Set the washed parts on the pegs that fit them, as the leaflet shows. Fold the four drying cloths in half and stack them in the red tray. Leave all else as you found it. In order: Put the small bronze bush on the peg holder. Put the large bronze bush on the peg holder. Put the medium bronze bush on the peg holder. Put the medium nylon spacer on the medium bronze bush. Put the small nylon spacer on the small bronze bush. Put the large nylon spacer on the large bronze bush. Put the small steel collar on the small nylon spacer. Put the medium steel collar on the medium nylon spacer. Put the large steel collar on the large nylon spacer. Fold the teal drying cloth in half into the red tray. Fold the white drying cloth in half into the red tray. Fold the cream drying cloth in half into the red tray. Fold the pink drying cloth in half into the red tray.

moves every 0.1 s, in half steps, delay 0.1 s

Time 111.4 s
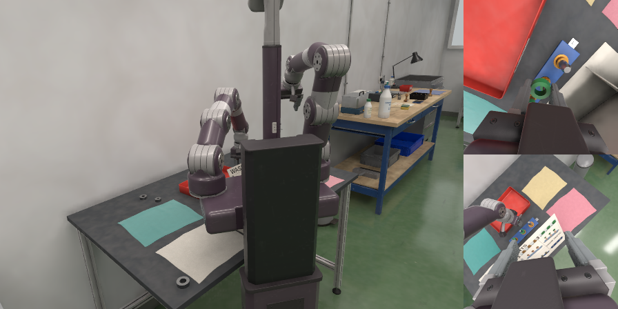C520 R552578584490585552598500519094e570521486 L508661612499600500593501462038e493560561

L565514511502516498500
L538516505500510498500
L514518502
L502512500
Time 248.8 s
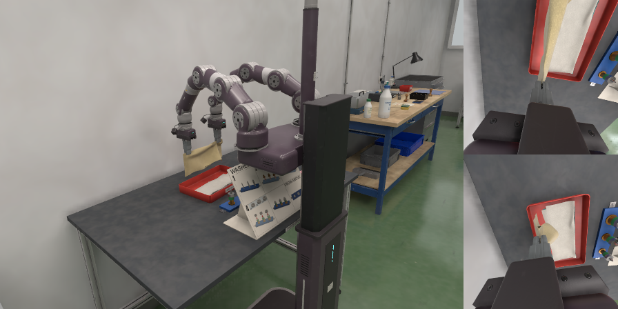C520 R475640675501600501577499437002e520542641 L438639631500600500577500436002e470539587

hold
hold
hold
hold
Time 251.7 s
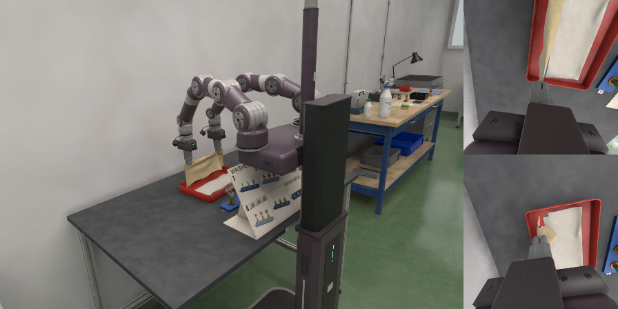C520 R475655676507599507578499437002e516554641 L438654632500600500577500436002e468549590

hold
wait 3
R507498497 L503498494
R509496493 L507498491
R516496488 L514496486
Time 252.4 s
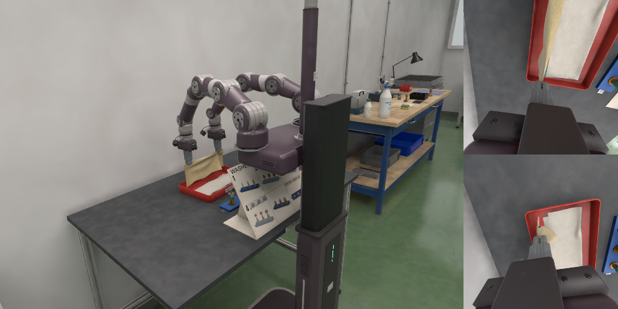C520 R476655676507599507578499437002e516554641 L438654631500600501577500436002e468549590

R523496483 L521494481
R527494478 L528494476
R530494474 L530496472
R532494474 L530494472
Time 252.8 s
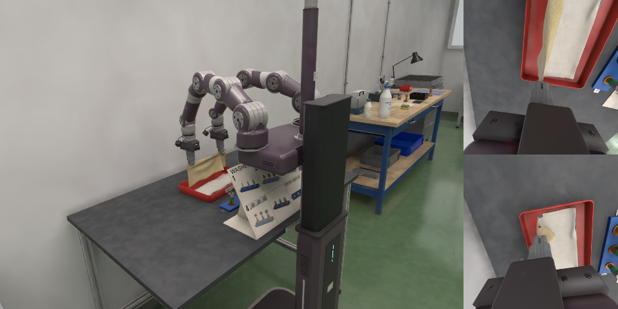C520 R480654672507600507578499437002e517550640 L443653628500600501577501436002e470545589

R532496472 L530494472
R532496472 L530494472
R532494474 L530496472
R532494474 L532496472
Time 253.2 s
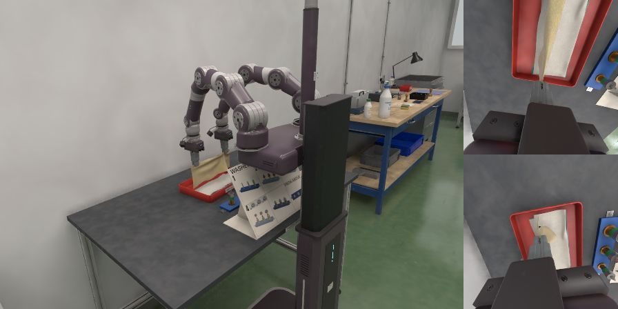C520 R486654667507600507578499437002e519544638 L449652622500600501577501436002e472540587

R530494474 L532494472
R530496472 L530494472
R532496472 L530496472
R532496472 L530498472
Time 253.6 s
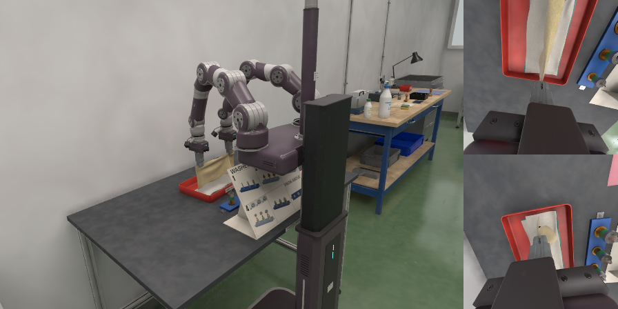C520 R492653662507599507578499437002e521539636 L455652617500600501577501436002e475536586

R532498474 L532496472
R532498474 L532496472
R532498474 L532498472
R532500474 L530500474
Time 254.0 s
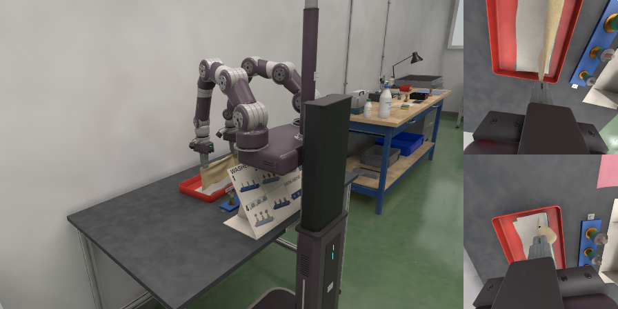C520 R499653657507600507578499437002e523535634 L461651612500600501577501436002e478533585

R530502474 L530502474
R528508476 L528510476
R525518479 L523518479
R514528490 L514526488
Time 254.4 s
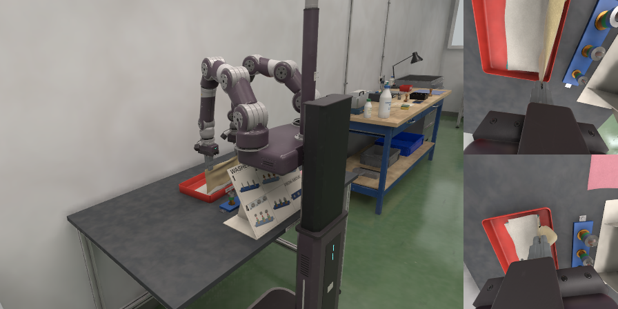C520 R504654652507599507578499437002e524533632 L467653607500600500577500436002e480531584

R504534499 L503532496
R493532507 L491532505
R484528512 L484530510
R482524516 L480526513
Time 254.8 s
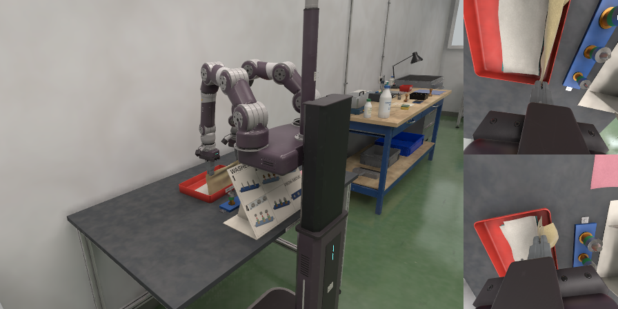C520 R504661652508599507578498437002e523539633 L467660607500600500577500436002e479536587

R481522518 L480524515
R479522517 L479522517
R479522519 L477522517
R477522519 L475522517
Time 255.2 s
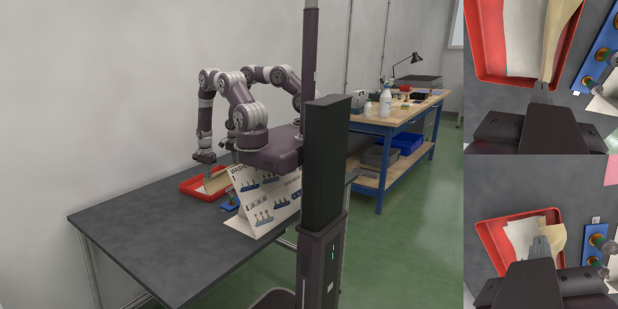C520 R500666656508599507578498437002e520545635 L462665611500600500577500436002e476543589

R477522519 L477522517
R479520517 L480520515
R484516516 L482516514
R490510511 L488510510
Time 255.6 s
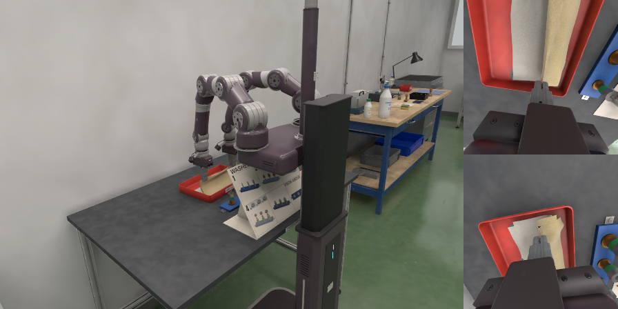C520 R495671660508599507578498437002e518552637 L458670615501600500577500436002e473549590

R495504505 L493506505
R498500502
hold
hold
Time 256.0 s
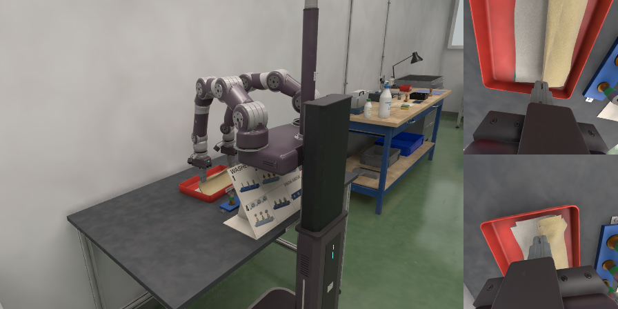C520 R494672661507600507578499437002e517554638 L456671616500600500577500436002e472551591

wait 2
R500502502 L498500502
R497504504 L493504503
R493510507 L489508508
R488512510 L484514512
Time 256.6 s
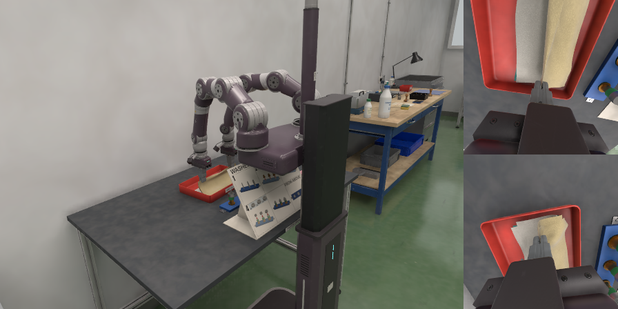C520 R493673661507599507578498437002e517555638 L455672617500600500577500436002e472552591

R484516514 L482516514
R482516516 L480518513
R484518514 L480518515
R486518514 L482518514
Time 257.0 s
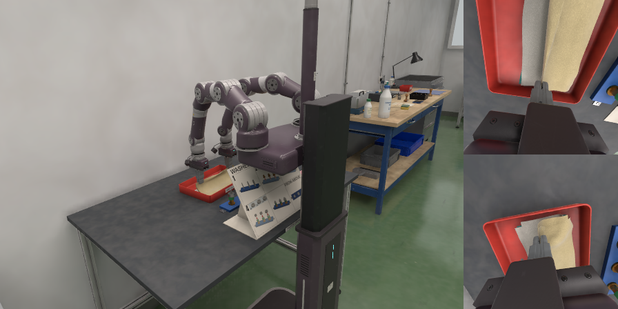C520 R490677664508599507578498437002e516560639 L452675620500600500577500436002e470557592

R486520512 L482520514
R486522512 L484522512
R486522512 L484524512
R488522510 L484522512
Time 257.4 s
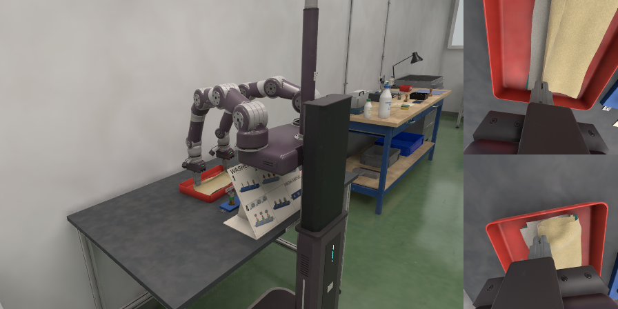C520 R486681667508599507578498437002e515567640 L448680623501600500577500436002e469564592

R488522510 L484522510
R491522509 L487522508
R493516507 L491516507
R497510504 L495510503
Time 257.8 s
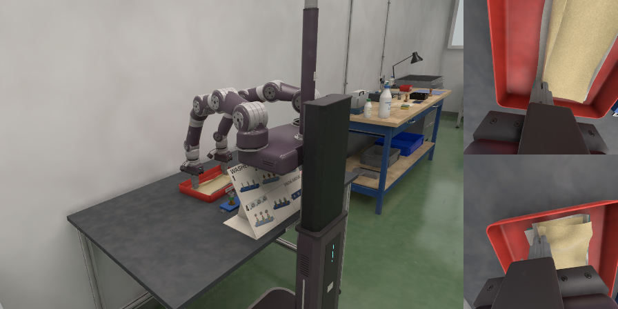C520 R483686669508599507578498437002e515574641 L444685626501600500577500436002e468571593

R500502502
L500500498
hold
hold
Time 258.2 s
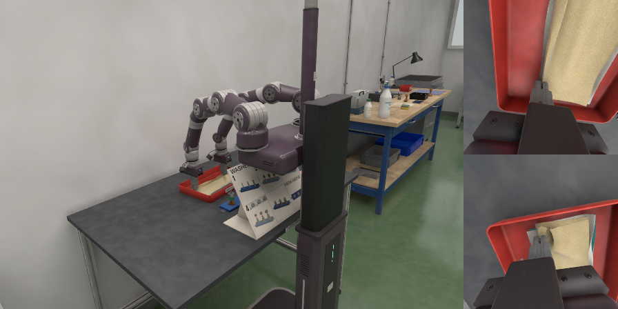C520 R483687670507599507578499437002e515576641 L444686627500600500577500436002e467573593

hold
R500498502500500500520 L498498500500500502520
R497498504 L493498503
R493498505 L493498505
R491498507 L493498507
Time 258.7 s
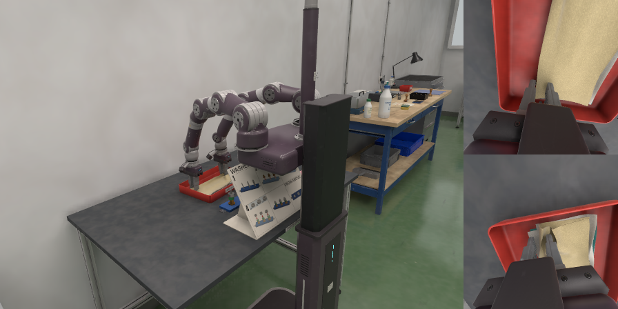C520 R482688671507600507578498437022e515577641 L443686627500600500577500436022e467573593

R493498505 L493498505
R495496503 L495496503
R498492502 L495492503
R498490502 L498488502
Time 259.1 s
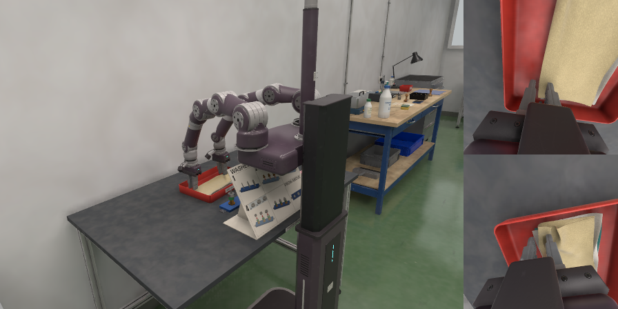C520 R480687672507599507578498437022e515578641 L441686628500600500577500436022e467575593

R500482502 L498482500
R500476500 L500476500
R500468498 L500468500
R500462498 L502462498
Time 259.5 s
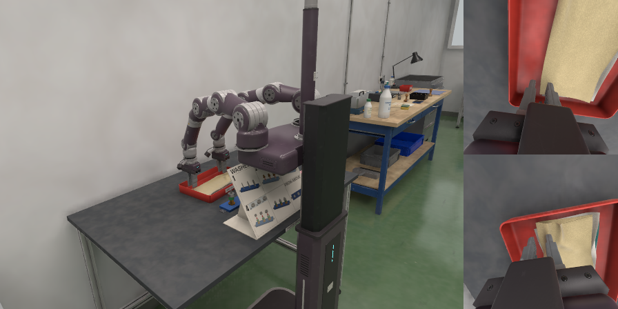C520 R480684672507599507578499437022e515576641 L441682629499600500577501436022e467572593

R502458498 L502458498
R502458498 L502460498
R502472498 L502472498
hold
